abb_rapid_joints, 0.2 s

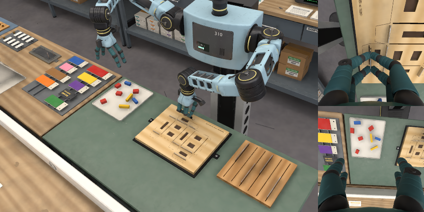R joints 3 114 10 114 -63 92 115, 379 -378 295, 0 0 -100, 0 100 0, 112, tips 19 -66 131, 19 66 131, -19 66 131, -19 -66 131. L joints 91 14 -110 117 -99 68 99, 304 -28 56, 0 -8 -100, 100 -9 0, 0, tips 18 5 130, 19 -7 130, -19 -6 130, -19 5 130. Torso joints 769. Base. Camera 1202 594 1124, -55 -48 -68, -58 81 -10
T_ROB_R: MoveAbsJ [3.1,114.3,9.8,113.5,-62.6,91.5,115.3], vmax, fine, tool0;
T_ROB_R: g_MoveTo 111.7;
T_ROB_R: Set_thumb [18.6,-65.8,131.2];
T_ROB_R: Set_index [18.6,65.7,131.2];
T_ROB_R: Set_middle [-18.6,65.7,131.2];
T_ROB_R: Set_ring [-18.6,-65.7,131.2];
T_ROB_L: MoveAbsJ [91.1,14.3,-109.6,116.8,-99.1,67.8,98.9], vmax, fine, tool0;
T_ROB_L: g_MoveTo 0.0;
T_ROB_L: Set_thumb [18.4,4.5,129.8];
T_ROB_L: Set_index [18.6,-6.9,130.2];
T_ROB_L: Set_middle [-18.6,-6.4,130.1];
T_ROB_L: Set_ring [-18.6,5.2,129.7];
Set_torso [768.6];
Set_base [0.0,0.0,0.0];

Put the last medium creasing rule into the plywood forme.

T_ROB_L: MoveAbsJ [90.5,13.9,-110.4,116.9,-100.1,67.3,99.3], vmax, fine, tool0;
T_ROB_L: Set_thumb [18.4,-15.9,117.3];
T_ROB_L: Set_index [18.6,25.0,106.3];
T_ROB_L: Set_middle [-18.6,24.6,107.9];
T_ROB_L: Set_ring [-18.6,-23.9,108.4];
